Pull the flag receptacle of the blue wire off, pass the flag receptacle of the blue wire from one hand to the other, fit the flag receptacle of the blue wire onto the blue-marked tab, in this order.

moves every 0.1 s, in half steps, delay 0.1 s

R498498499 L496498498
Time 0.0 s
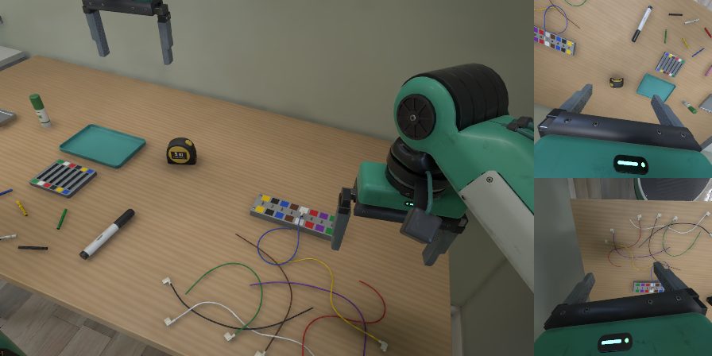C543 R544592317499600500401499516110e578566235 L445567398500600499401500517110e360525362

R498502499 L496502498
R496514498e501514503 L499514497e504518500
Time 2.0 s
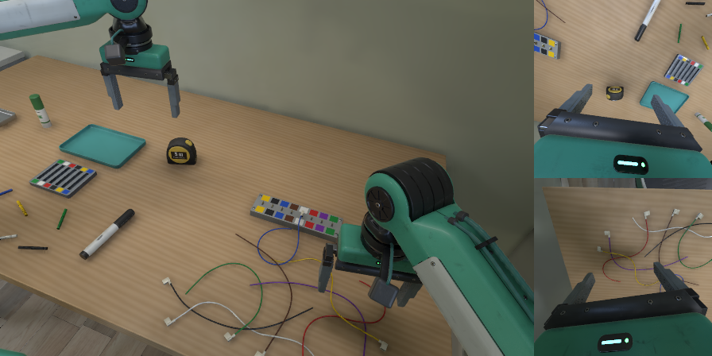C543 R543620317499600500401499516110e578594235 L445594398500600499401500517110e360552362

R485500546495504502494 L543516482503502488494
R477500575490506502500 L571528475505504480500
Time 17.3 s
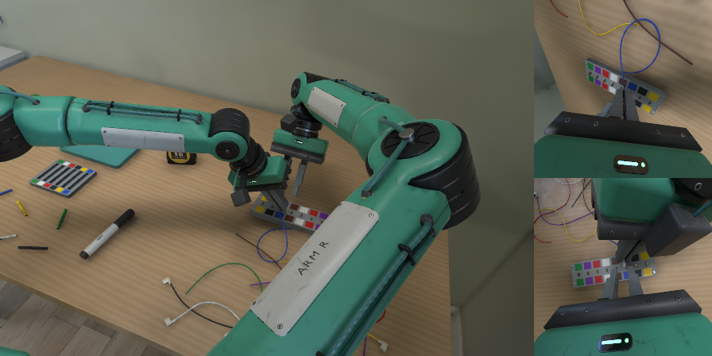C543 R519629381482587453406499535018e546559317 L516633373549587507416545531003e396580361

R561462482 L498510499
R553468476500500500500e522504481 L498504499
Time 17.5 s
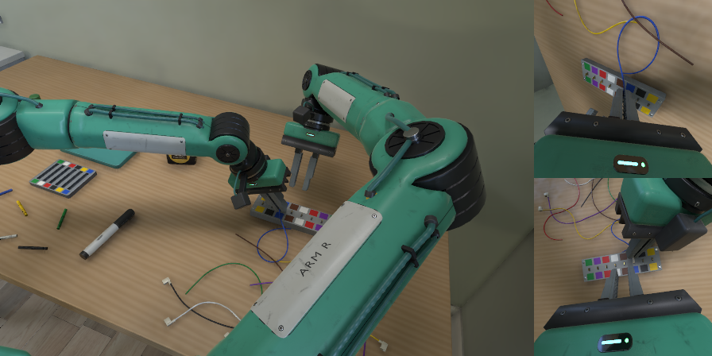C543 R525625381482587454406500535018e547558315 L516636374549587507416545531003e396581361

R536478479
R521488488
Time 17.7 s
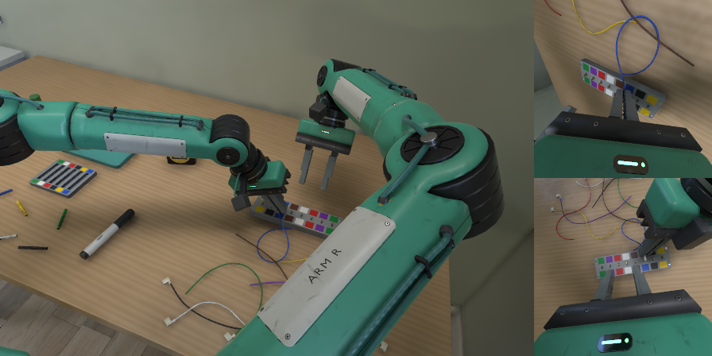C543 R532622379482587454406499535035e550557312 L516636374549587507416545531003e396582361

L496498498
hold
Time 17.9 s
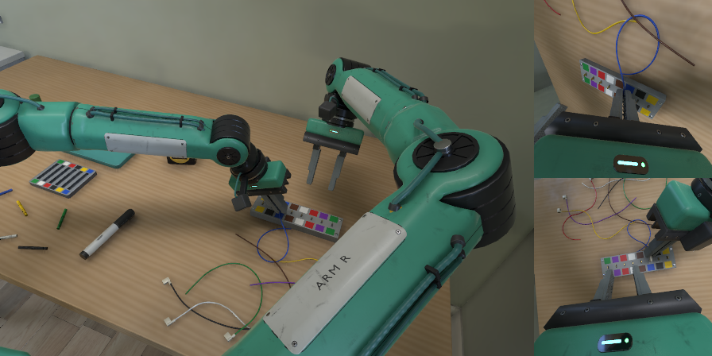C543 R535621378482587454406499535035e551557310 L516637374549587507416545531003e396582361

hold
L498498499
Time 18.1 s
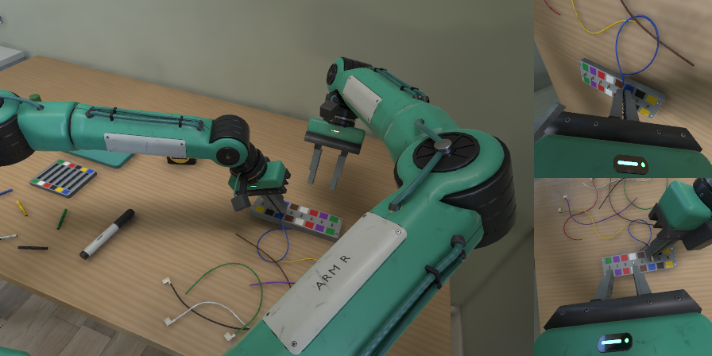C543 R535621378482587454406499535035e551557310 L516637374549587507416545531003e396582361

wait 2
L498500499
L498504499
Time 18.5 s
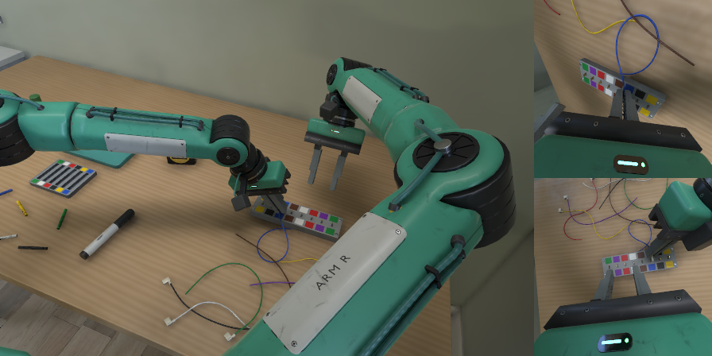C543 R535621377482587453406500535035e551557310 L516637374549587507416545531003e396582361

L497504497
L497504497
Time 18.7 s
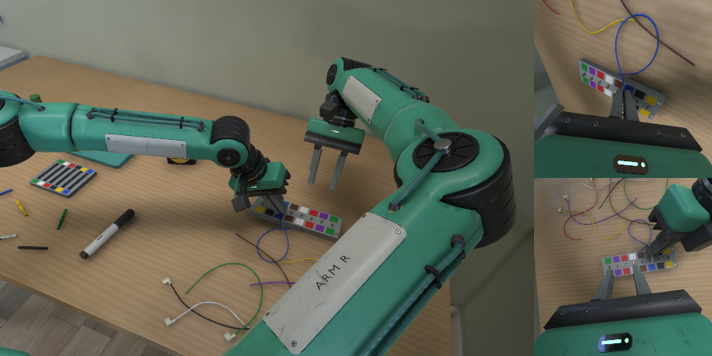C543 R535621377482587453406500535035e551557310 L516638374549587507416545531003e396582361

L498504499
hold
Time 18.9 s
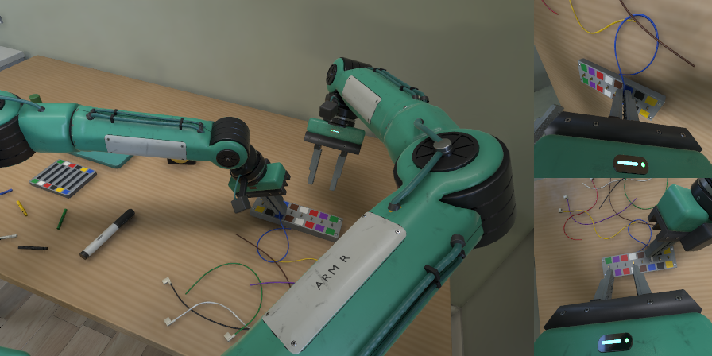C543 R535621377482587453406500535035e551557310 L516638374550587507416545531003e396583361

L498504499500500500500
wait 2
L496500498
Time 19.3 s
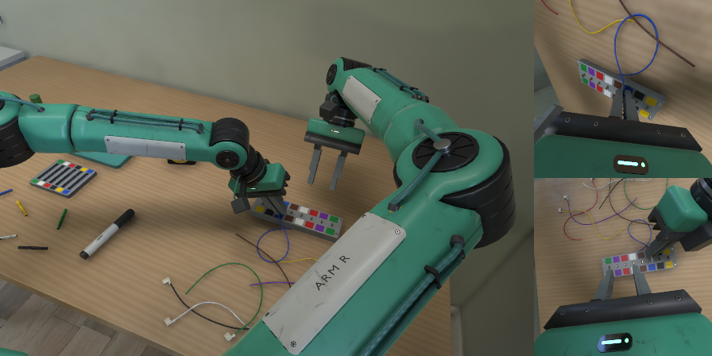C543 R535621377482587453406500535035e551557311 L516638374550586508417545532003e396583361

L496498498500500500510
L496498498500500500509
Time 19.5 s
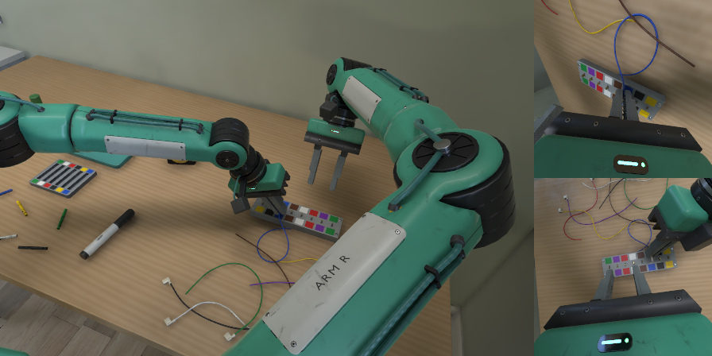C543 R535621377482587453406499535035e551557311 L516638374550586507417545532005e396583361

hold
L499496497
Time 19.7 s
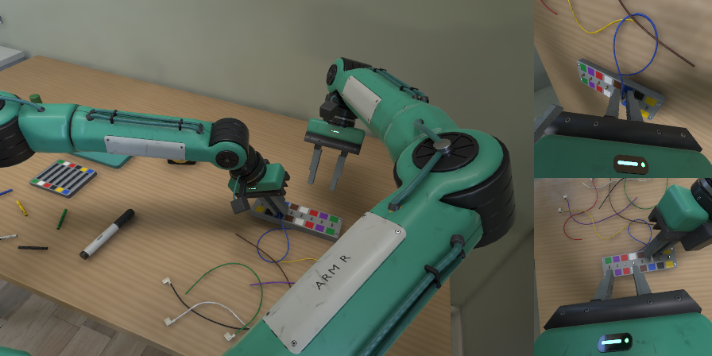C543 R535621378482587453406500535035e551558311 L516638374550586507417545532012e396583361

L497494497
L491484496
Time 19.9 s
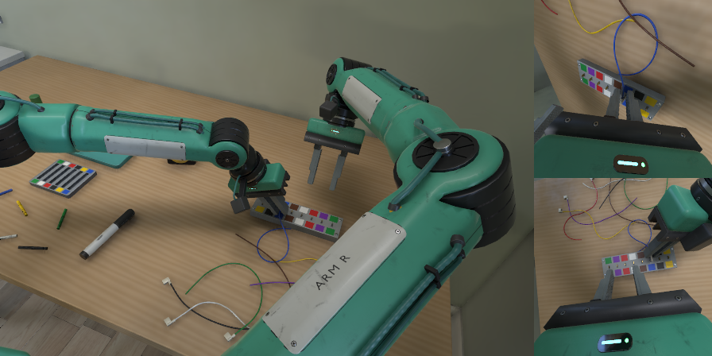C543 R535621377482587453406500535035e551557310 L516638374550586507417545532012e396583361

L486474498497500501500e493486501
L493474501489506499500
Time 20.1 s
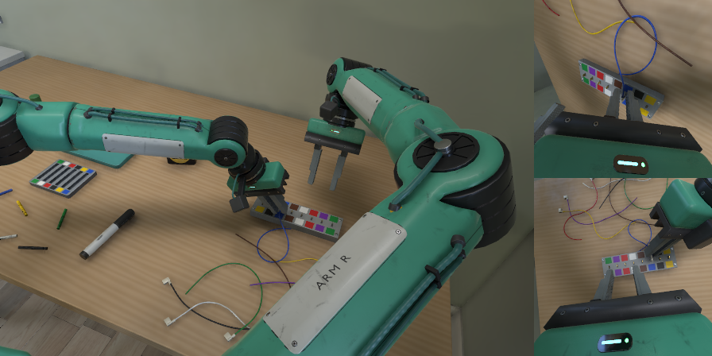C543 R535621378482587453406499535035e551557310 L515636374550586507417545531012e395582362

L505480504482510501500
L514492508477512503500
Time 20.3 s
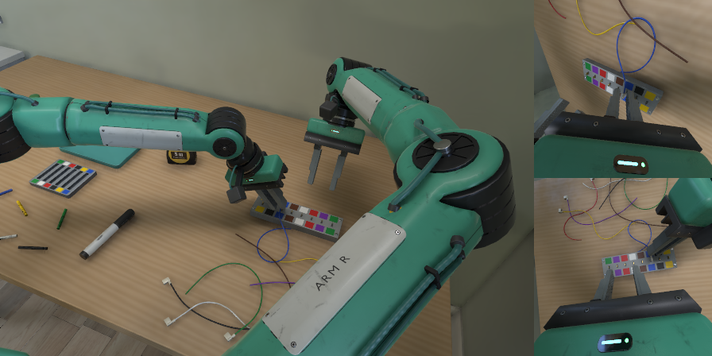C543 R535620377482587454406500535035e551558310 L515634374550587502417547531012e395581362

L517498510478512501488
L514502508482510501500
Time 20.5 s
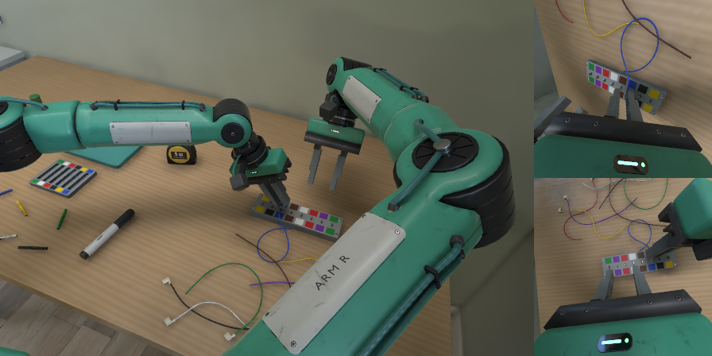C543 R535621378482587453406500535035e551558310 L517633375549587491418549531012e398585361

L506500505487506500500
L502498501
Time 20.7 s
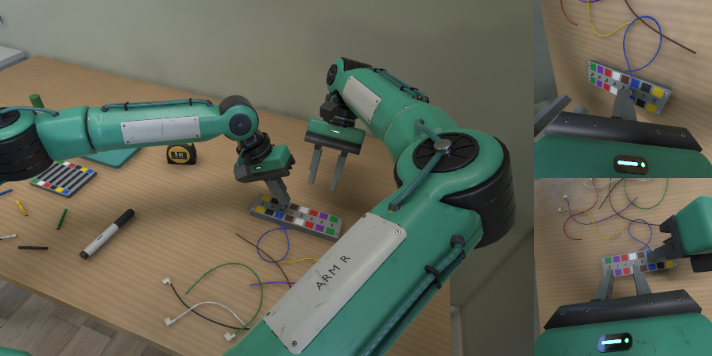C543 R535621378482587453406500535035e551558310 L518634376548586484419550530000e401588359

L498500499498502499500
hold
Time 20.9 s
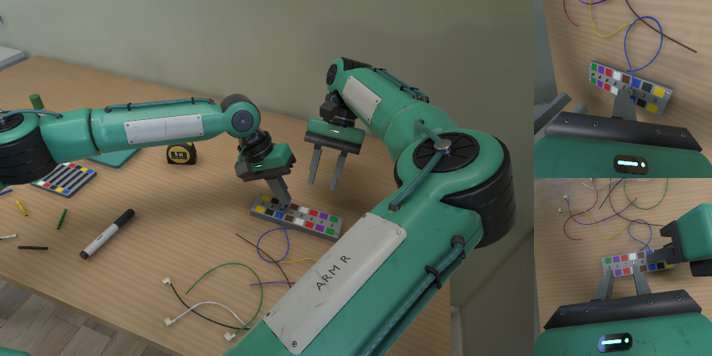C543 R535621377482587453406500535035e551557310 L519634377548586482420551530000e403589359

L499498497500500500500
hold
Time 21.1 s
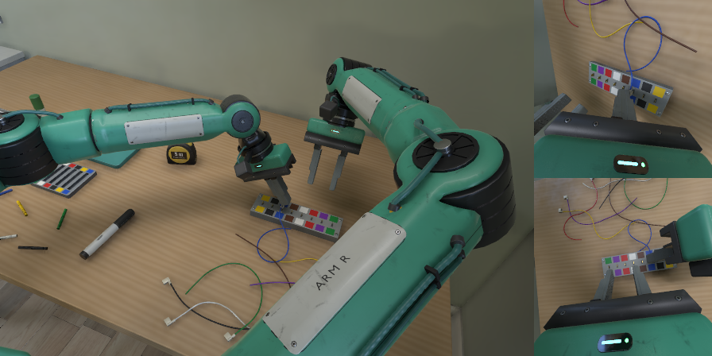C543 R535621378482587453406500535035e551557310 L519634377548586482420551530000e403590359

hold
hold
L496500498
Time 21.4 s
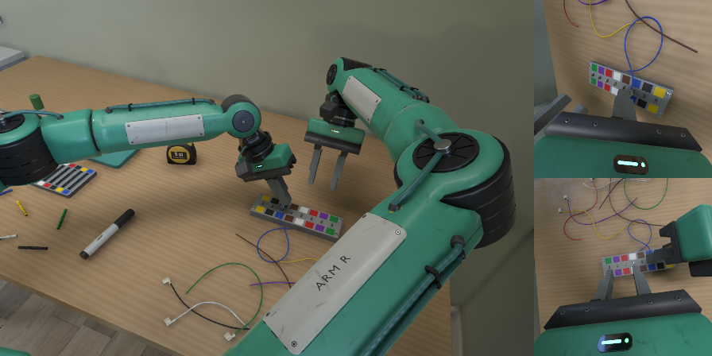C543 R535621377482587453406500535035e551557310 L519634377548586482420551530000e403589358

L496502498
L496506498
